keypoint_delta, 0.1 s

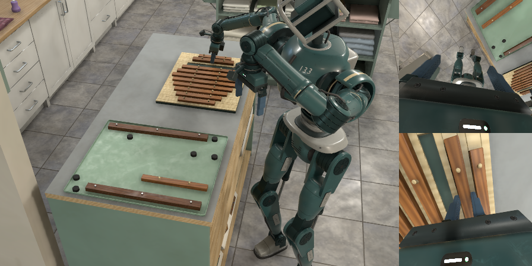R 55 1260 2179, -14 98 16, 23 -12 96, 25. L 146 851 1201, 0 100 0, -49 0 87, 110. Base. Camera 1297, -1 63 78, 100 1 0

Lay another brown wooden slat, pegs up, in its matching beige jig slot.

R501503497501497523489503474 L500500501 B500500500
